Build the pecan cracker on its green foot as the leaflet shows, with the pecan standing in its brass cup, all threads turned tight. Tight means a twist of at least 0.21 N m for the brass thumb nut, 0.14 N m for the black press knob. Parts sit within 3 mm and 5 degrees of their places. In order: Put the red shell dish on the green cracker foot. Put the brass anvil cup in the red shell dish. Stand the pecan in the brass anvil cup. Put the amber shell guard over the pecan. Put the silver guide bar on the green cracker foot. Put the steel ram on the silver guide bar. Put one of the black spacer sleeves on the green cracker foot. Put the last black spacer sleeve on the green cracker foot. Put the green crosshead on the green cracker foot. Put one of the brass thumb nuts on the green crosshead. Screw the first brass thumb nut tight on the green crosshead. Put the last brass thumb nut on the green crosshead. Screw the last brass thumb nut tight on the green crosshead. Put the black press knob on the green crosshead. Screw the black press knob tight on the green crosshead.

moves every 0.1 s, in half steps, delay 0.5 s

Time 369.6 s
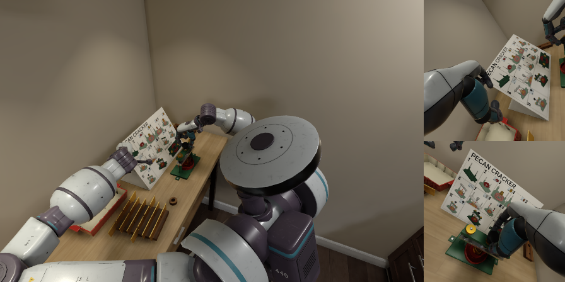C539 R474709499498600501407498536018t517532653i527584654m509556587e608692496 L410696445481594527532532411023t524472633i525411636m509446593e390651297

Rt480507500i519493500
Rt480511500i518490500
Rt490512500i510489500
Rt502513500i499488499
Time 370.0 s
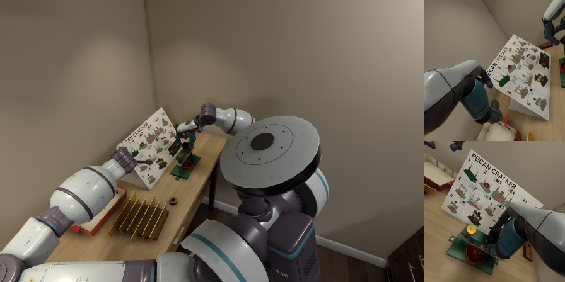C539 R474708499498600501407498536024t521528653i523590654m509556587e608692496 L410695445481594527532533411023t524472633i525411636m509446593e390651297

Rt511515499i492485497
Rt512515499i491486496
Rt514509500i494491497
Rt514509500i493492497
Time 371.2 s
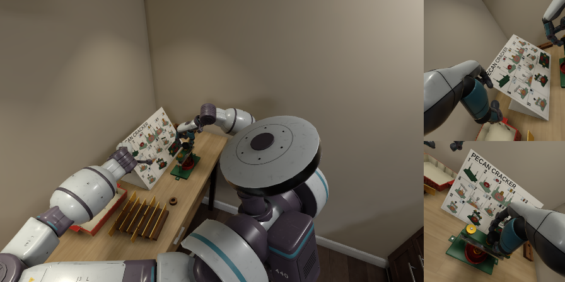C539 R474709499498600501407498536013t507535653i536580654m509556587e608692496 L410696445481594527532533411023t524472633i525411636m509446593e390651297

Rt501495500i499506500
Rt498496500i503505500
Rt490499500i509501500
Rt482505500i517495500
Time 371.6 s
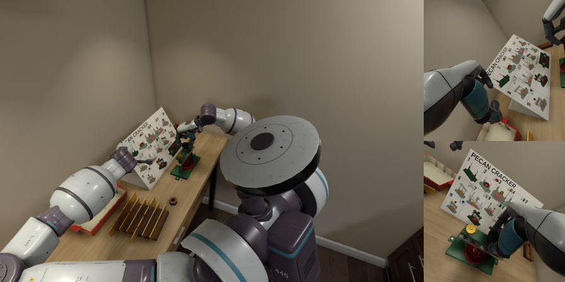C539 R474709499498600501407498536018t520531653i525584654m509556587e608692496 L410696445481594527532532411023t524472633i525411636m509446593e390651297

Rt479510500i519491500
Rt486511500i514490500
Rt497512500i503489499
Rt508515499i495486497
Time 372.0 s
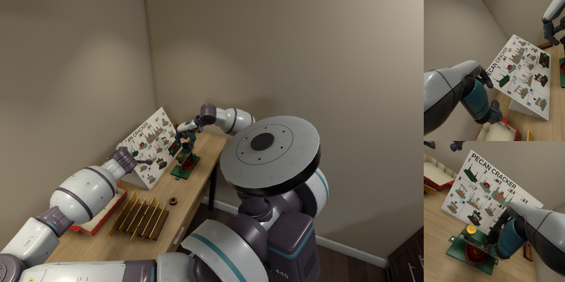C539 R474708499498600501407498536025t521527653i525590654m509556587e608692496 L410695445481594527532533411023t524472633i525411636m509446593e390651297

Rt512516498i491485496
Rt514510500i494491498
R498500500i493492497
Rt514508499i493492497
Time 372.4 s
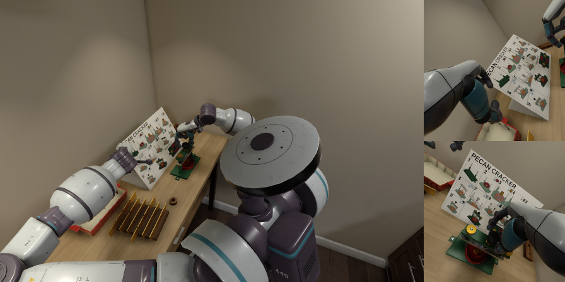C539 R474708499498600501407498536011t499537653i545580655m509556587e608692496 L410696445481594527532533411023t524472633i525411636m509446593e390651297

Rt515509497i492492496
Rt516510497i491492496
Rt517512496i491491496
Rt516514496i491490496
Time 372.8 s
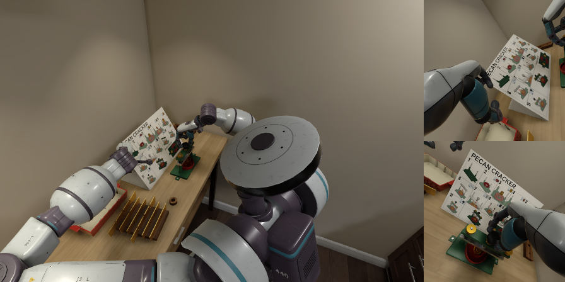C539 R474708499498600501407498536006t502540653i542575654m509556587e608692496 L411695445481594527532533411023t524472633i525411636m509446593e390651297

Rt514515496i492489497
Rt512516496
Rt505499499i496503500
Rt502496499i498505500
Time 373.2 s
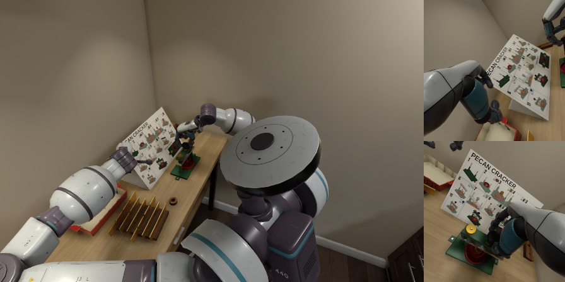C539 R474709499498600501407498536014t510533653i535581654m509556587e608692496 L410696445481594527532532411023t524472633i525411636m509446593e390651297

Rt500496499i500506500
Rt494498500i506503500
Rt485502500i514498500
Rt479508500i519492500
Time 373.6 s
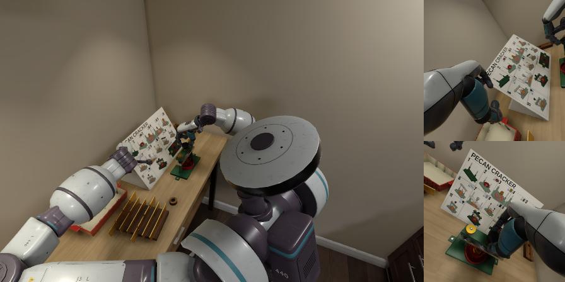C539 R474709499498600501407498536019t521531653i524585654m509556587e608692496 L410696445481594527532533411023t524472633i525411636m509446593e390651297

Rt481511500i517489500
Rt492512500i508489499
Rt504514500i498487498
Rt512516499i492485497
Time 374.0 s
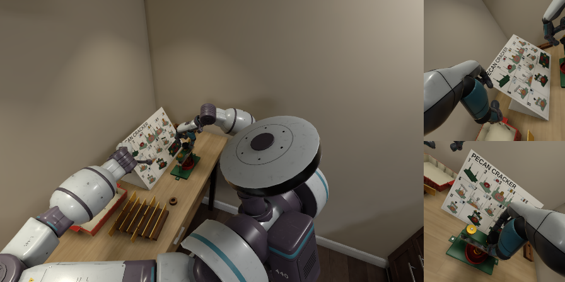C539 R474708499498600501407498536025t518527653i527590654m509556587e608692496 L410695445481594527532533411023t524472633i525411636m509446593e390651297

Rt515510500i493490497
hold
Rt514508499i493492497
Rt514509498i492492497
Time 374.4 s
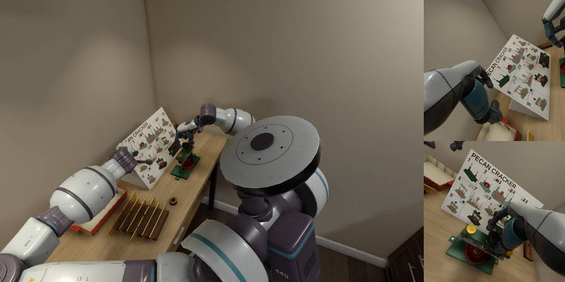C539 R474708499498600501407498536008t498539653i545578654m509556587e608692496 L410696445481594527532533411023t524472633i525411636m509446593e390651297

Rt515510497i490492496
Rt516511497i490492496
R500500498t517513496i491491496
Rt515515496i492489497
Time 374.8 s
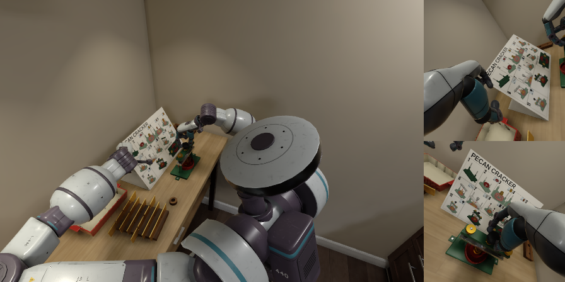C539 R474708499498600501407498536006t503539654i542576654m509556587e608692496 L410696445481594527532533411023t524472633i525411636m509446593e390651297

Rt513516496i494487497
Rt506500499i495502500
Rt503497499i498504500
Rt501495499i500505500
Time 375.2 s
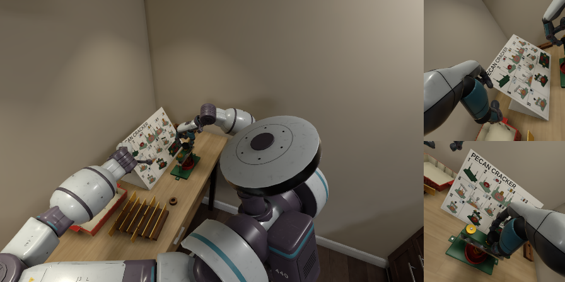C539 R474709499498600501407498536016t511533653i532582654m509556587e608692496 L410696445481594527532533411023t524472633i525411636m509446593e390651297

Rt497497500i504504500
Rt488500500i511500500
Rt481506500i518494500
Rt480511500i519490500
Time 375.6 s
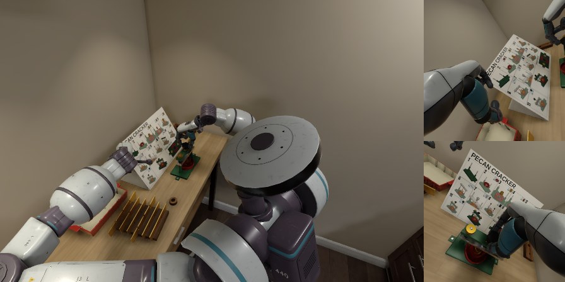C539 R474709499498600501407498536020t521531653i523586655m509556587e608692496 L410695445481594527532533411023t524472633i525411636m509446593e390651297

Rt488512500i512489500
Rt499513500i501488499
Rt509515499i493486497
Rt512515499i491486496
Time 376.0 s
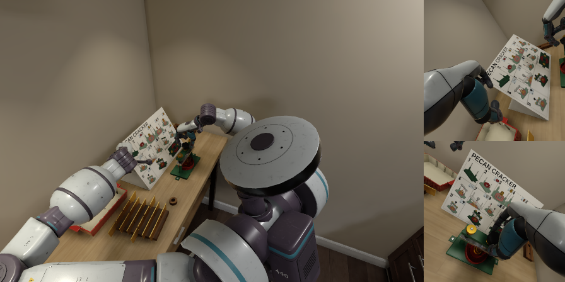C539 R474709499498600501407498536025t514528653i530589655m509556587e608692496 L410695445481594527532533411023t524472633i525411636m509446593e390651297

Rt514510500i494491497
Rt514508500i494492497
Rt515508499i493492497
Rt515509498i491492496
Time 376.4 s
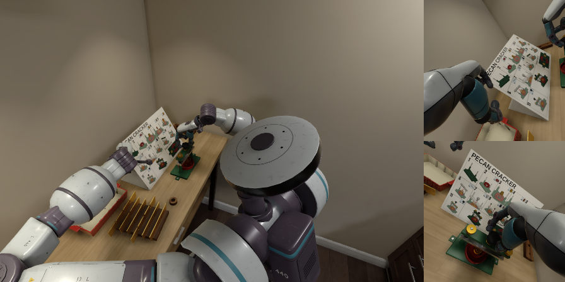C539 R474709499498600501407498536006t499540653i544576654m509556587e608692496 L410695445481594527532533411023t524472633i525411636m509446593e390651297

Rt516510497i490492496
Rt517512496i490491496
Rt516513496i491489496
Rt514515495i493488496
